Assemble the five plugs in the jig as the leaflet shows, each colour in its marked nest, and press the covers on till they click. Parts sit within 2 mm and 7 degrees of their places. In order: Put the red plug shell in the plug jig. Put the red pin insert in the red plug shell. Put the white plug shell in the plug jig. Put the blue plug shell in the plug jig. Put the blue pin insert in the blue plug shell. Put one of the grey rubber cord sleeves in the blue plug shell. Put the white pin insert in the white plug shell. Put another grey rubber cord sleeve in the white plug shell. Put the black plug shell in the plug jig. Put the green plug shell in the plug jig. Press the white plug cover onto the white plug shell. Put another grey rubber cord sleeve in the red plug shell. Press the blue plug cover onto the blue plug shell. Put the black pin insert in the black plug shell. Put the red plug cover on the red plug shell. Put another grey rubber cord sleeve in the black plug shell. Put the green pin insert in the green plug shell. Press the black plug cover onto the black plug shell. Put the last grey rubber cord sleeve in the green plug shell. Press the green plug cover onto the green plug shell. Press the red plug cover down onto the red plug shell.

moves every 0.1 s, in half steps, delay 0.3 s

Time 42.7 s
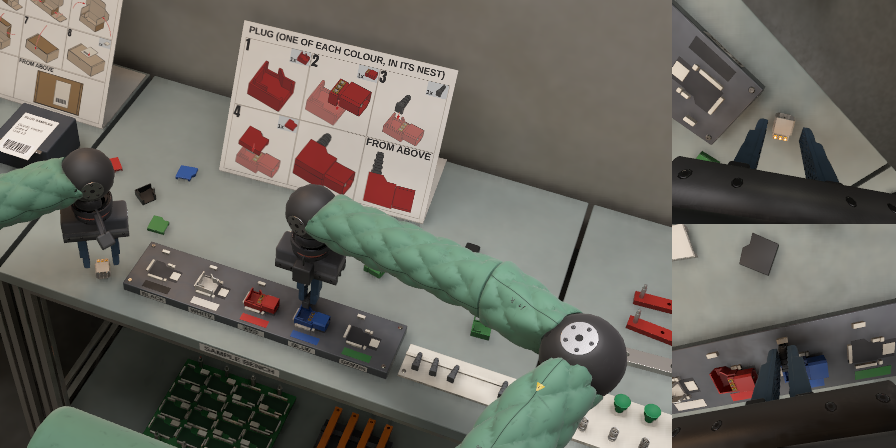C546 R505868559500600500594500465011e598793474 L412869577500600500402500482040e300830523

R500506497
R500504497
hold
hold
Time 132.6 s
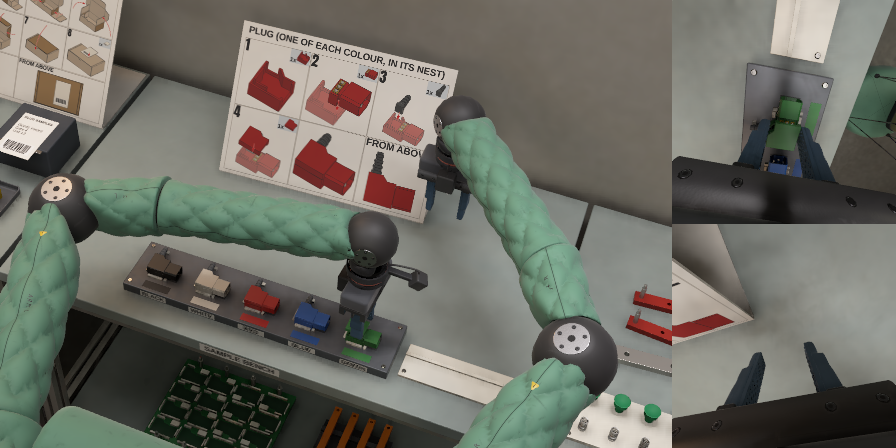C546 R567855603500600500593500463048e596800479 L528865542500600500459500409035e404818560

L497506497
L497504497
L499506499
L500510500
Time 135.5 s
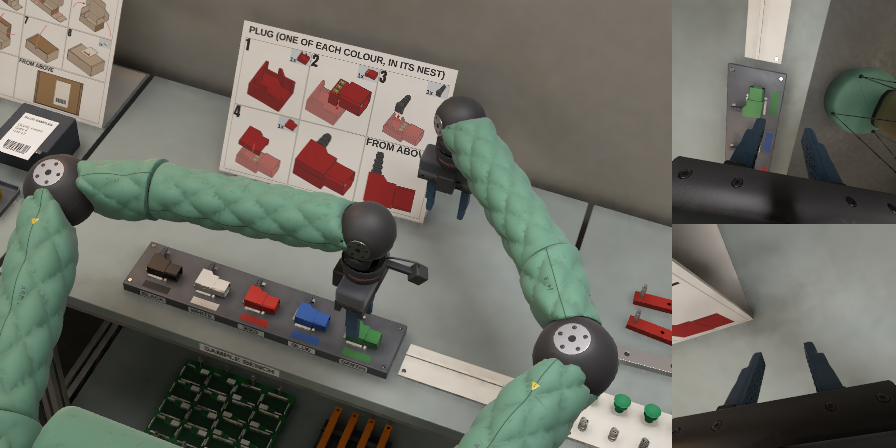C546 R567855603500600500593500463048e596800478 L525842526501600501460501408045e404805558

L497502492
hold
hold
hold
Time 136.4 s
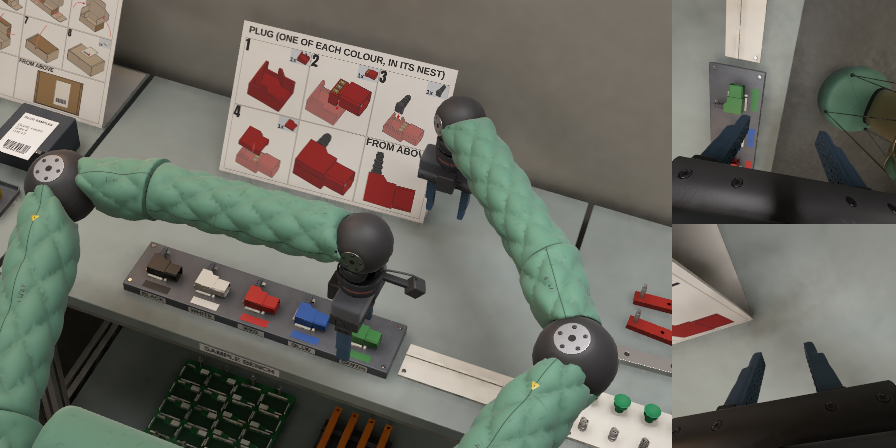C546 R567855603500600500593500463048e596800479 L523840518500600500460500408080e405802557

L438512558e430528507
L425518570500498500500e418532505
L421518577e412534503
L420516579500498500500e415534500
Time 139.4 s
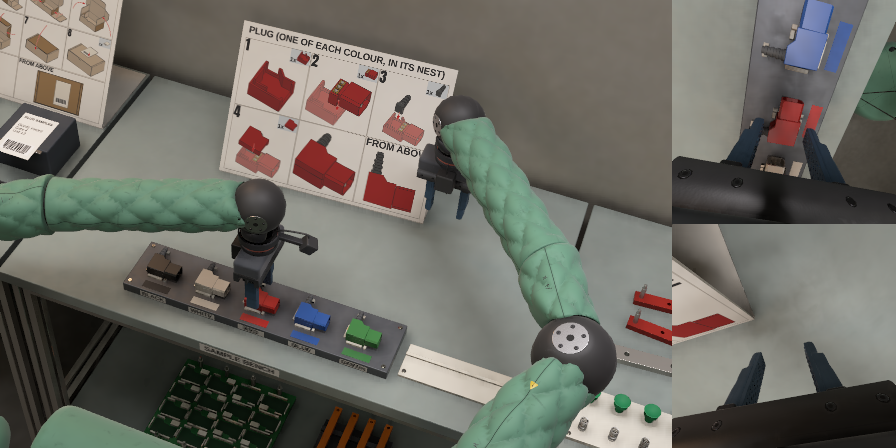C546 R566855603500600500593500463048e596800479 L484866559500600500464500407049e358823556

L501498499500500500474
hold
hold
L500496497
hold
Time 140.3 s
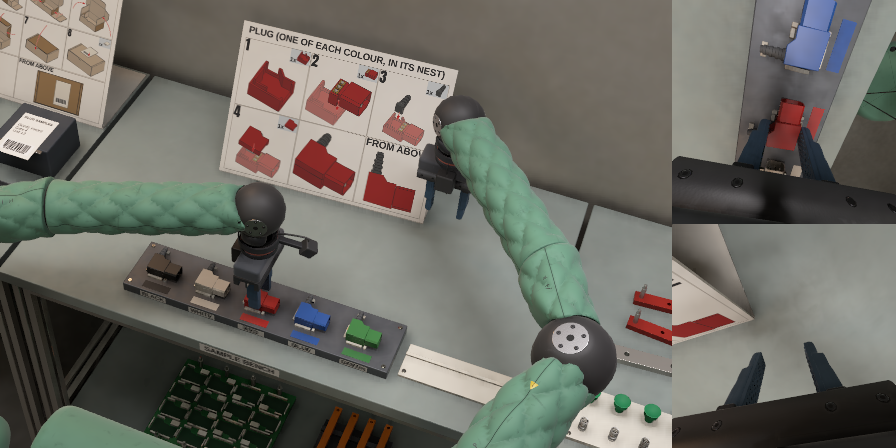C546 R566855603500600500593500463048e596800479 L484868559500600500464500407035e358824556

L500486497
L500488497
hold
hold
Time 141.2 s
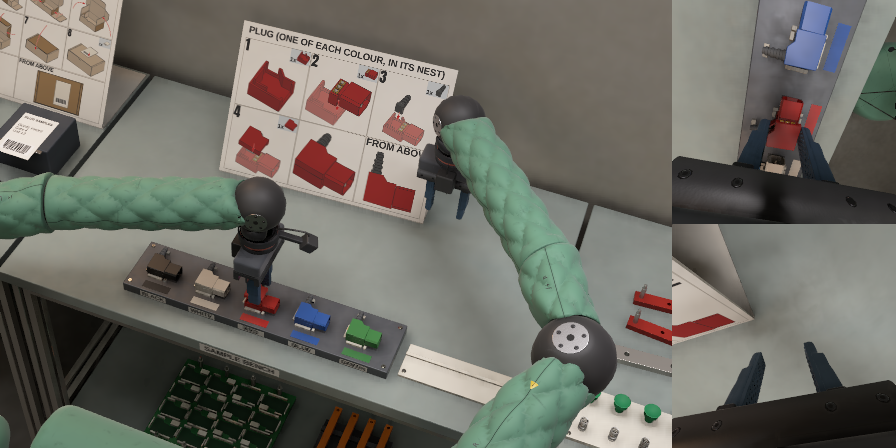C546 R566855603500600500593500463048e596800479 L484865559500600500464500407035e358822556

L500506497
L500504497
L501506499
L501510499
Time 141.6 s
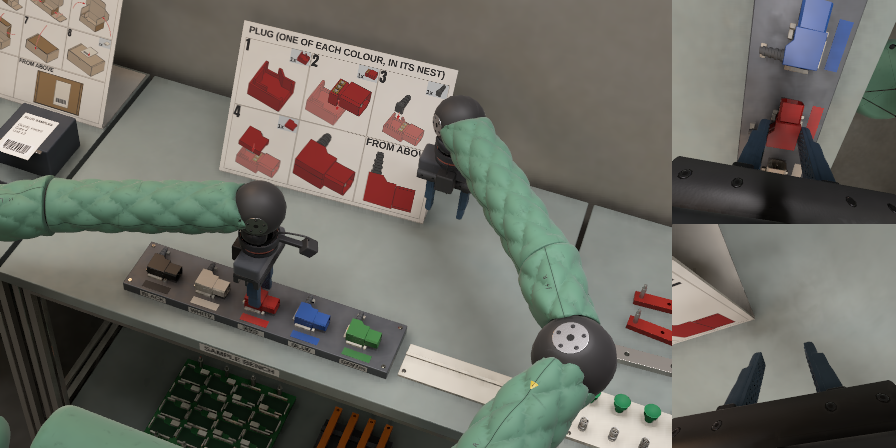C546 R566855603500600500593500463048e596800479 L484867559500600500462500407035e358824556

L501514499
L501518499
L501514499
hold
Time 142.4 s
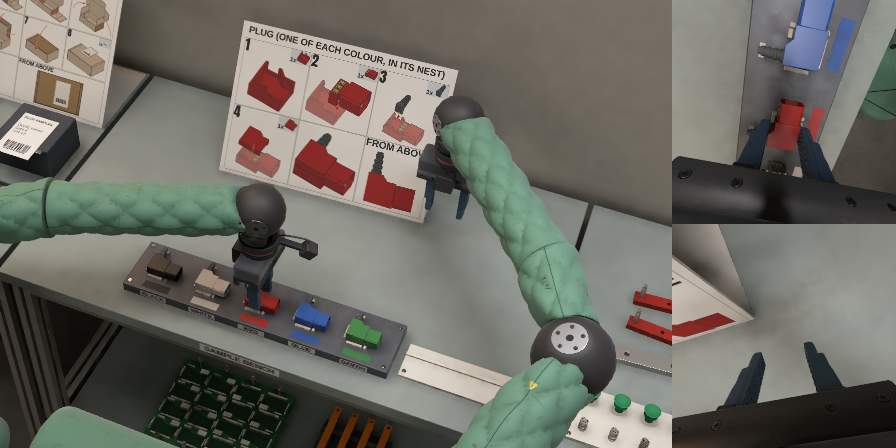C546 R566855603500600500593500463048e596800479 L484868559500600500462500407035e358825556

hold
hold
hold
L500490497
L500478497
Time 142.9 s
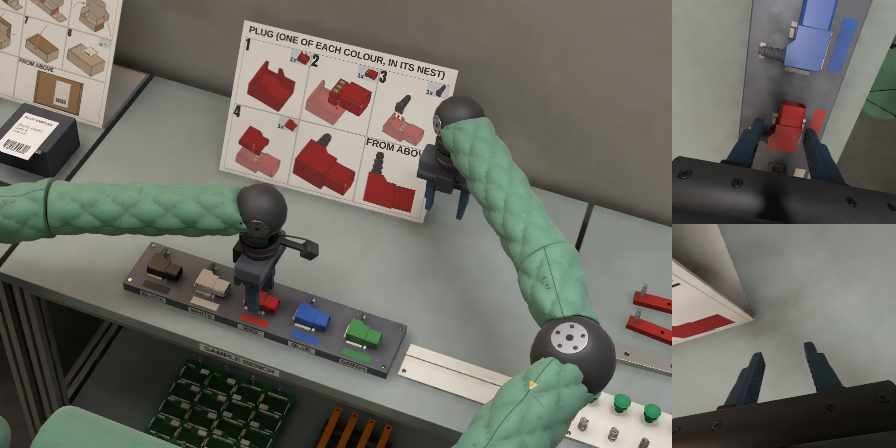C546 R566855603500600500593500463048e596800479 L484869560500600499462499407045e359825556

L500462500
L502438513e513472501
L506418529
L511412560
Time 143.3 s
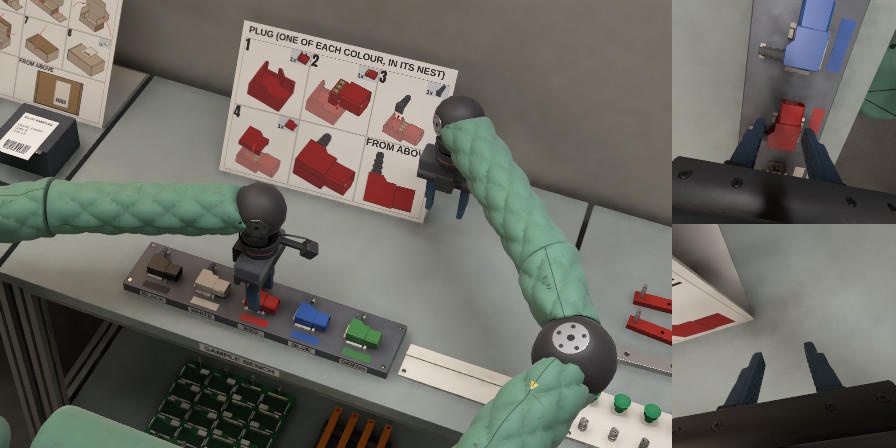C546 R566855603500600500593500463048e596800479 L484867560500600500462500407045e359824556

L514422587
L515432601
L515436601501500501535e552476508
L515438604e557474508
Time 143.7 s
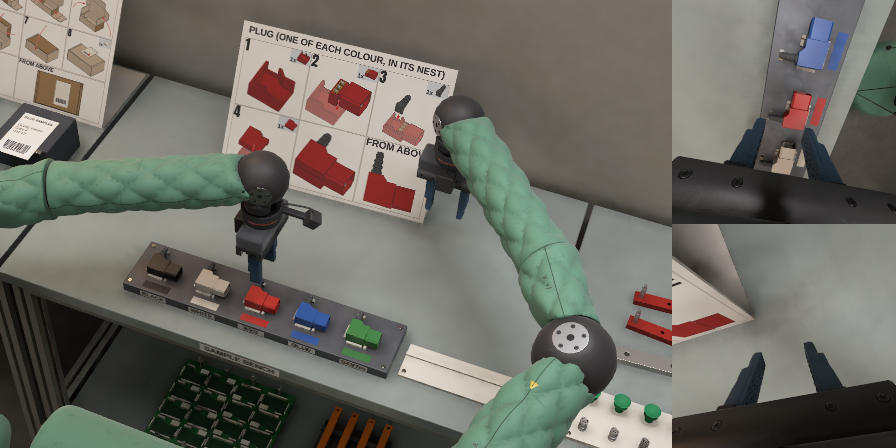C546 R566855603500600500593500463048e596800479 L485855564500600500462500407045e361817556

L515446598e556480506
L512482574
L507516549
L501524523
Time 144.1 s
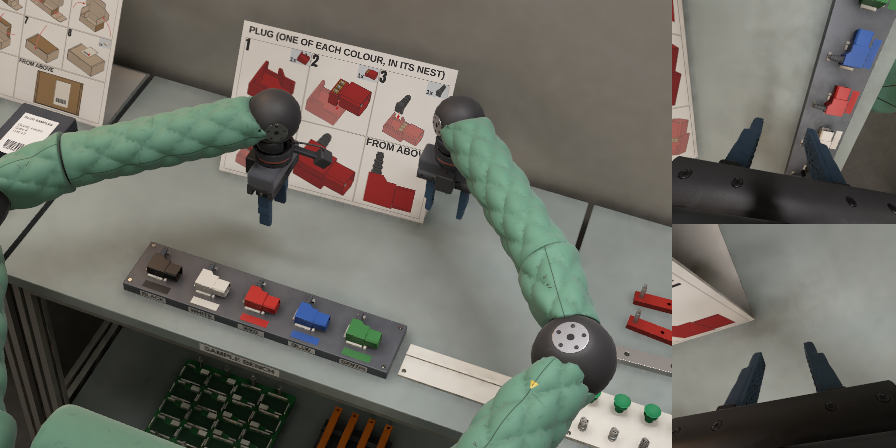C546 R566855603500600500593500463048e596800479 L489839588500600499462499407061e370811557

hold
hold
hold
hold
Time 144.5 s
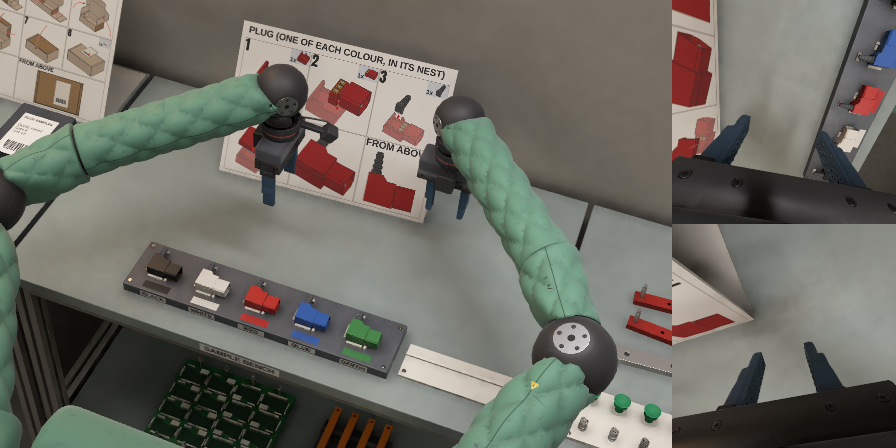C546 R566855603500600500593500463048e596800478 L491840600500600499462499407080e374811558

hold
hold
hold
hold
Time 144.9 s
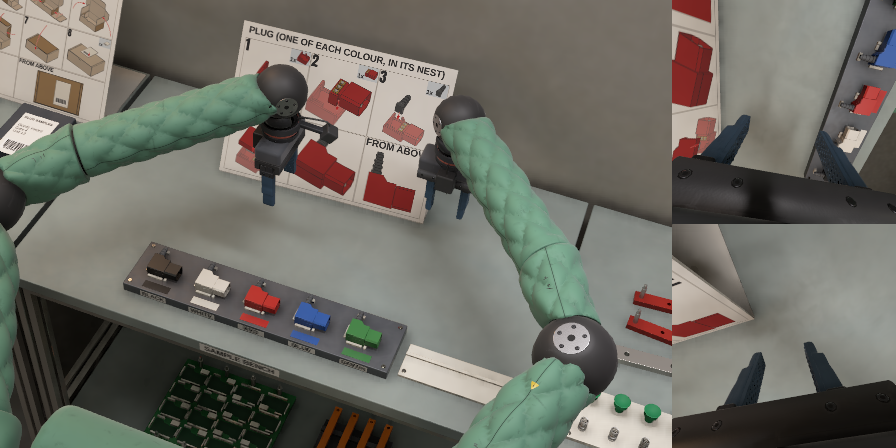C546 R566855603500600500593500463048e596800478 L491840600500600500462500407080e374811558

hold
hold
hold
hold
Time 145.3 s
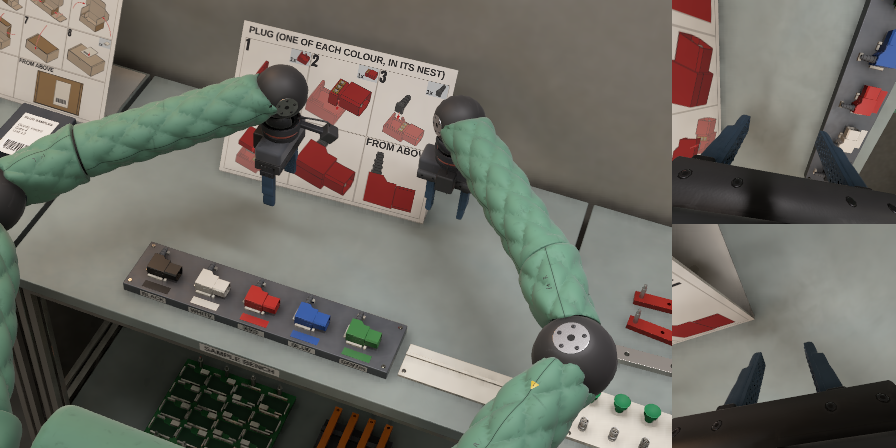C546 R566855603500600500593500463048e596800478 L491840600500600500462500407080e374811558

hold
hold
hold
hold
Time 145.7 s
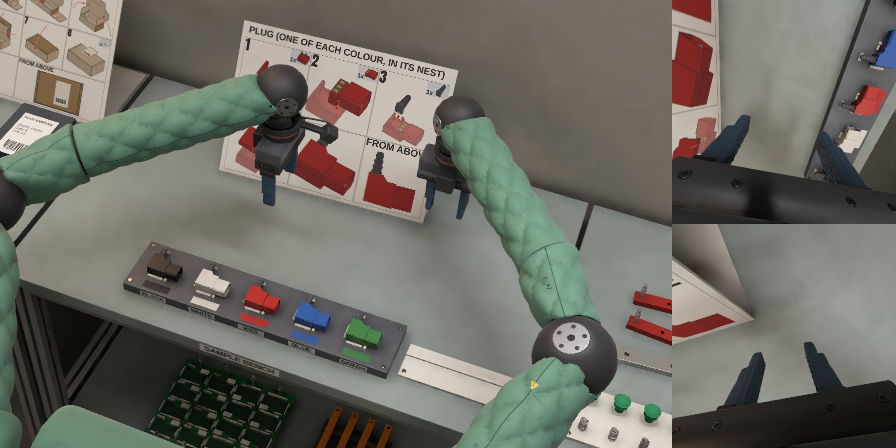C546 R566855603500600500593500463048e596800478 L491840600500600500462500407080e374811558

done
